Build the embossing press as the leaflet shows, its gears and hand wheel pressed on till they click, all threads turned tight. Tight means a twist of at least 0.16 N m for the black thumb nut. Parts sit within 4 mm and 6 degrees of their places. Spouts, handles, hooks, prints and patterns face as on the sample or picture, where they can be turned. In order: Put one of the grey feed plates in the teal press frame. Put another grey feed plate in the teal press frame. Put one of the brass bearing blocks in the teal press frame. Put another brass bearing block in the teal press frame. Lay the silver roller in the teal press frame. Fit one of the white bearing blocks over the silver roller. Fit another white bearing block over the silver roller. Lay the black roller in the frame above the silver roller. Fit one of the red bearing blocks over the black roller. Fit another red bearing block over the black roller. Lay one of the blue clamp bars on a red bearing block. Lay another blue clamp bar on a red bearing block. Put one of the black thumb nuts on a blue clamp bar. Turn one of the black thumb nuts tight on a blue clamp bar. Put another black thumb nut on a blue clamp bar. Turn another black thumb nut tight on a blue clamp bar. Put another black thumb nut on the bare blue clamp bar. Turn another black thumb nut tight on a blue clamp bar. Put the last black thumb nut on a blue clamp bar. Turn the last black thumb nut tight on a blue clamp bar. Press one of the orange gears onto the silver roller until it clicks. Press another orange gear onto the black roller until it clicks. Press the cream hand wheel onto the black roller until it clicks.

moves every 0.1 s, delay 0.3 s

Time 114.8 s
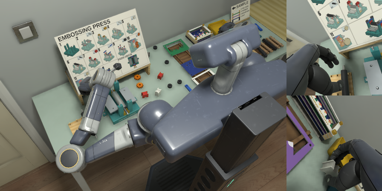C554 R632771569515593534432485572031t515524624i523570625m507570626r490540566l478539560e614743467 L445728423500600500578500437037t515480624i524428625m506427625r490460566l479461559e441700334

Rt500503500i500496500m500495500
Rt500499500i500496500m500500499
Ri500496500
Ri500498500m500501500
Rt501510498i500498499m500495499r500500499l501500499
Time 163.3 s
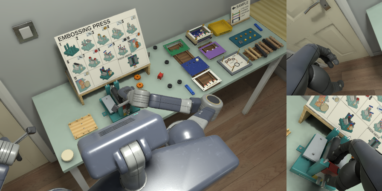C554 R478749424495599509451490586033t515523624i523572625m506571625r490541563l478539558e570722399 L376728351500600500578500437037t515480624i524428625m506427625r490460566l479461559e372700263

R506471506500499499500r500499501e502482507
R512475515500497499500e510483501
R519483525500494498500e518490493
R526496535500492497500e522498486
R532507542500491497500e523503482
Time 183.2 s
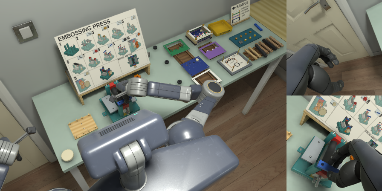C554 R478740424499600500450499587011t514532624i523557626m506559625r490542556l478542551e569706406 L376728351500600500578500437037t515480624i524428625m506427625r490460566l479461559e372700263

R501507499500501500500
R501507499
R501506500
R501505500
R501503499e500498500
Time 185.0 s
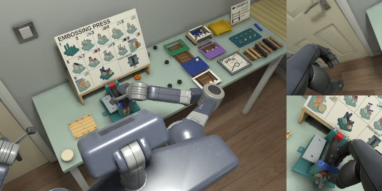C554 R478745424496600500454498589021t515528625i524563626m507564625r490542556l478542551e570710404 L376728351500600500578500437037t515480624i524428625m506427625r490460566l479461559e372700263

hold
Rr500500504
Rl500500501
R501497499l500500501
R501490499
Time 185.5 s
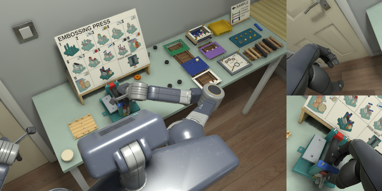C554 R478745424496600500454498589023t515528625i524566626m507566625r490540564l479539558e570710404 L376728351500600500578500437037t515480624i524428625m506427625r490460566l479461559e372700263

R500480499
R500475499
R500475499
R501481499
R501491500
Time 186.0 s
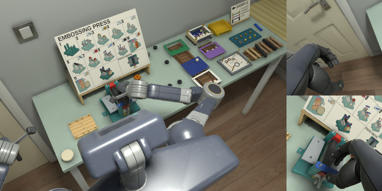C554 R478740424496600500454498589023t515528625i524566626m507566625r490540566l479539559e569708405 L376728351500600500578500437037t515480624i524428625m506427625r490460566l479461559e372700263

hold
hold
hold
B500498500
B501494500
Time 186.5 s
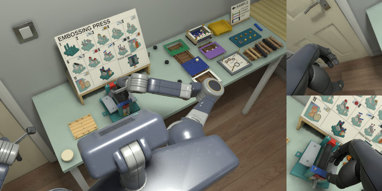C554 R478733424496600500454498589023t515528625i524566626m507566625r490540566l479539559e568704407 L376728351500600500578500437037t515480624i524428625m506427625r490460566l479461559e372700263

B503488500
B504482500
B506476500
B507470500
B508464500
B509459500
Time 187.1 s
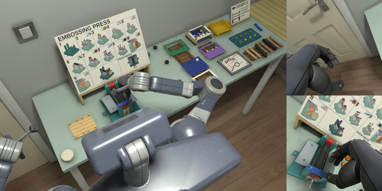C554 R481733427496600500453498588023t515528625i524566626m507566625r490540566l479539559e571704410 L379728354501600500578500437037t515480624i524428625m506427625r490460566l479461559e376700266

B510455500
B511450500
B512446501
B513442501
B514439500
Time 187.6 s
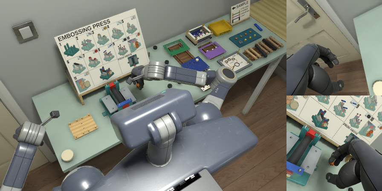C554 R496733442496600500454498589023t515528625i524566626m507566625r490540566l479539559e587704424 L395728369500600500578500437037t515480624i524428625m506427625r490460566l479461559e391700280

B515436500
B515434500
B515432500
B515431500
B516430501
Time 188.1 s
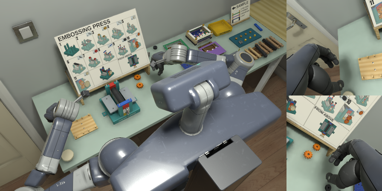C554 R520733465496600500453498588023t515528625i524566626m507566625r490540566l479539559e611704448 L419728391500600500578500437037t515480624i524428625m506427625r490460566l479461559e416700303

B516430501
B516430500
B515431500
B515433500
R501499498 B515435500
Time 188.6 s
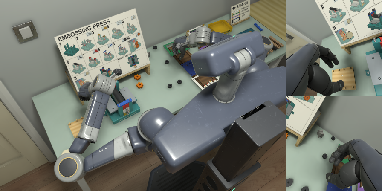C554 R549733492496600500453498588023t515528625i524566626m507566625r490540566l479539559e639704475 L448728418500600500578500437037t515480624i524428625m506427625r490460566l479461559e444700330

B514437500
B513440501
B513444501
B512448500
B511452500
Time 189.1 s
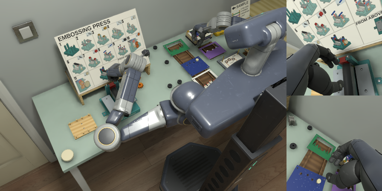C554 R577733518496600500453498588023t515528625i524566626m507566625r490540566l479539559e667704501 L476728445500600500578500437037t515480624i524428625m506427625r490460566l479461559e472700356

B510457500
B508462500
B507467500
B506473500
B505479500
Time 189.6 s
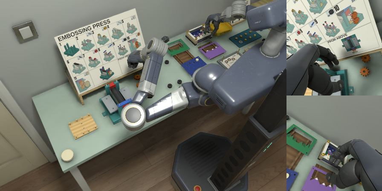C554 R597733538496600500453498588023t515528625i524566626m507566625r490540566l479539559e688704521 L496728464500600500578500437037t515480624i524428625m506427625r490460566l479461559e493700376

B503485500
B502491501
hold
hold
hold
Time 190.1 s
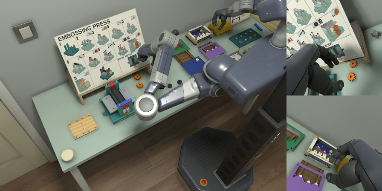C554 R608733548496600500453498588023t515528625i524566626m507566625r490540566l479539559e698704531 L507728474500600500578500437037t515480624i524428625m506427625r490460566l479461559e503700385

hold
hold
R502500500
R506501502500503500500t500499500i500501500m500501500
R511503505500506500500
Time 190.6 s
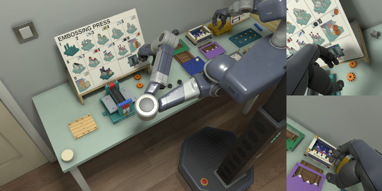C554 R608733548496600500453498588023t515528625i524566626m507566625r490540566l479539559e698704531 L507728474500600500578500437037t515480624i524428625m506427625r490460566l479461559e504700386

R521506511500511500500
R531510517500516500500
R541513523500522499500e521505486
R548515527500526499500e521504484
R551516528500528499500e520507483
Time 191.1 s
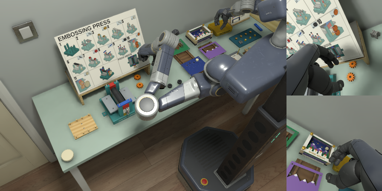C554 R613734551496600500462498592025t515527625i524567626m507567625r490540566l479539559e701706529 L507728474500600500578500437037t515480624i524428625m506427625r490460566l479461559e504700386

R552516528500528499500e516508484
R552516529500528499500e512506487
R551516529500528499500e508506490
R551517529500528499500e506506492
R551517529500528500500e503506494
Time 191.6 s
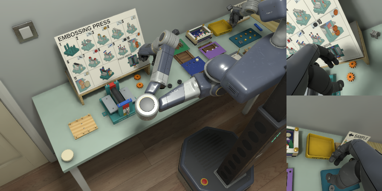C554 R638743566498600501509499600025t515527625i524567626m507567625r490540566l479539559e712710520 L507728474500600500578500437037t515480624i524428625m506427625r490460566l479461559e504700386

R551516529499528500500e500505498
R551516529499528499500e497505501
R551516528500528499500e494502505
R549516528500527499500e492502507
R544517525500524499500e489503509
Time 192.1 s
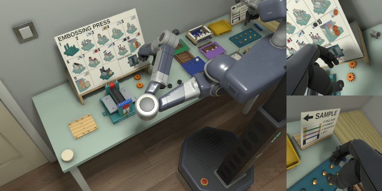C554 R667752583499600501559500581025t515527625i524567626m507567625r490540566l479539559e716713516 L507728474500600500578500437037t515480624i524428625m506427625r490460566l479461559e504700386

R536519521500520500500e488503510
R525518515501514500500
R516515509501509499500
R507511504
R502507500500501500500
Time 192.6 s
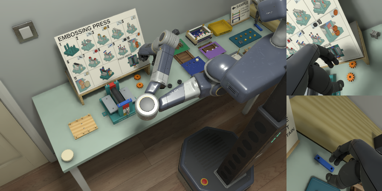C554 R692763597500600499590501544025t515527625i524567626m507567625r490540566l479539559e711714519 L507728474500600500578500437037t515480624i524428625m506427625r490460566l479461559e504700386

R499503499
hold
hold
R500499499
hold
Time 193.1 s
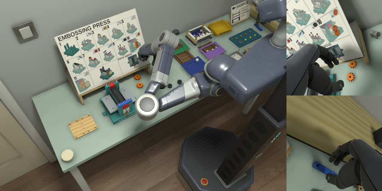C554 R697768600500600499593500536025t515527625i524567626m507567625r490540566l479539559e709717520 L507728474500600500578500437037t515480624i524428625m506427625r490460566l479461559e504700386

hold
hold
R500499498
hold
R500499499
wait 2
R500503499
R500507500
R500511500501500500500
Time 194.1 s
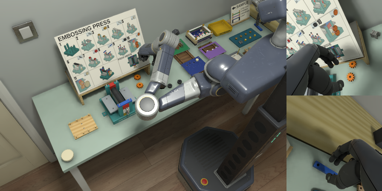C554 R696768599500600500593500537025t515527625i524567626m507567625r490540566l479539559e709717520 L507728474500600500578500437037t515480624i524428625m506427625r490460566l479461559e504700386

R500513500
R501512499
R501507499
R501503499
hold
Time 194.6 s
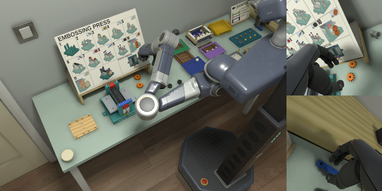C554 R696773600500600500593500537025t515527625i524567626m507567625r490540566l479539559e708719520 L507728474500600500578500437037t515480624i524428625m506427625r490460566l479461559e504700386

Rt501500499
hold
R500501499t501506500i500494500m500496500
Rt500504500m500495500
Rt500504500i500493499m500495500
Rt500504500i500492499m500495500
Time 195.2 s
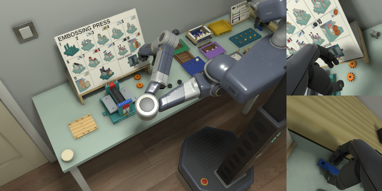C554 R697775600500600501593500537025t515526624i523567626m507567625r490540566l479539559e708720520 L507728474500600500578500437037t515480624i524428625m506427625r490460566l479461559e504700386

Rm500495500
Rt500499500i500501500m500495500
Rt500504499i499498499m499498499
Rt501510497i499495498m499497498r500500498l500501498
Rt501516495i499493498m499495497r500500497l501500497
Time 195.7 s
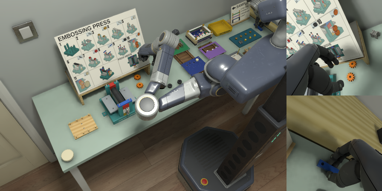C554 R697775600500600501593500537013t515531625i524559626m507560626r490540566l479539559e708720520 L507728474500600500578500437037t515480624i524428625m506427625r490460566l479461559e504700386

Rr500500497l501501497
Ri499493498r500500497l501501497
Rm500494498r500500497
Rr500500497l500500498
hold
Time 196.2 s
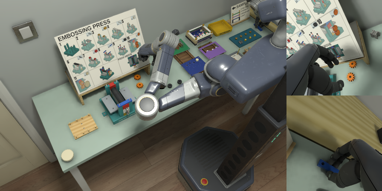C554 R696775600500600501593500537011t515532624i524558625m506559625r490540563l479539557e708720520 L507728474500600500578500437037t515480624i524428625m506427625r490460566l479461559e504700386

Rm500494497r500501497l500500498
L501500500t500497500i500502500m500503500
R500498499 L503500505500499500500t500493499i499502500m500502500
R500494499r500501498l500501498 L505501511501497500500t500498500m500502500
R501480499e503488504 L510502522502494499500t500494499i499503500m500503500
R501465499e506481504 L517503532502492498500t500502500i501500500m500501500
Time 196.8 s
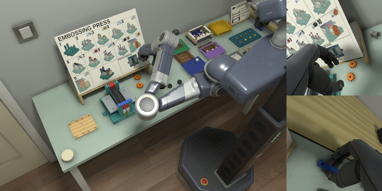C554 R696775600500600501593500537011t515532624i524558625m507559625r490541558l479540553e708720520 L507728474500600500578500437036t515479624i524428625m506428625r490460566l479461559e504700386

R501452499r499501499l500501500e506477505 L526503538502490498500i500499500m500499500
R500447499 L534504541503488499500i500499500e496490570
R500457499 L535507542503487499500m500499500e502482569
R501473499e500491502 L530511541503487499500e508477561
R501487499e498495503 L518517542504487499500e513484551
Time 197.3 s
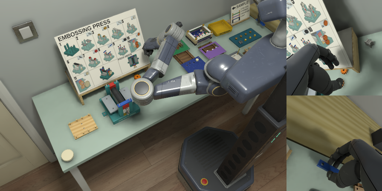C554 R697761600500600501593500537011t515532624i524558625m507559625r490542556l478541551e710713521 L515730489503600503585499447031t515476624i524430625m506430625r490460566l479461559e499698406

R500495499 L507523544504487498500e514501546
L496529547504487498500e517514541
L490533549504487499500e518519538
L487534550504487500500e522520538
L488533549505487500500e526524537
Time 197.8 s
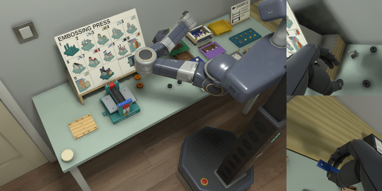C554 R697748600500600500593500537011t515532624i524558625m507559625r490542556l478542551e711707522 L528738513503600509595500470032t515477624i523430625m506429625r490460566l479461559e504691438

L489533543504488500500
L490533536504490500500
L492529525503493500500
L495523515502496500500
L497516507
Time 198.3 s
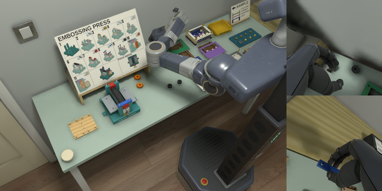C554 R697748600500600500593500537011t515532624i524558625m507559625r490542556l478542551e711707522 L522756541501599516600500494032t515477624i523430625m506429625r490460566l479461559e516702459

L499509501501499500500
L499504498
hold
hold
hold
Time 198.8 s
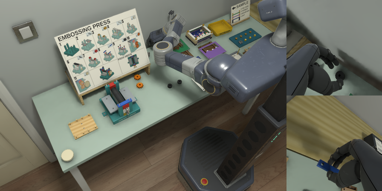C554 R697748600500600500593500537011t515532624i524558625m507559625r490542556l478542551e711707522 L520767550500598519600500502032t515477624i523430625m506429625r490460566l479461559e524708465

hold
hold
Rt503514496i498492497r500501500 L499499498
L498499498
hold
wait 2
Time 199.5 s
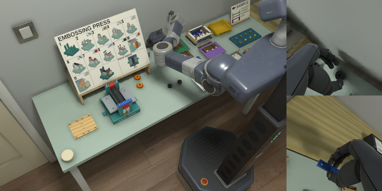C554 R697748600500600500593500537011t515532624i524558625m507559625r490543556l478542551e711707522 L519768549500598519600500502032t515477624i523430625m506429625r490460566l479461559e524708465

L500503498
L500506498
L500510498
L500513498e502503500
L500511498
L500506499
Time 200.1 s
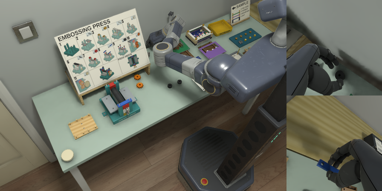C554 R697748600500600500593500537011t516532624i524558625m507558625r490543556l478542551e711707522 L519769549500598519600500502032t515477624i523430625m506429625r490460566l479461559e524709465

L500503499
Rt501514496m499495498
hold
hold
Lt500496500i500504500m500504500
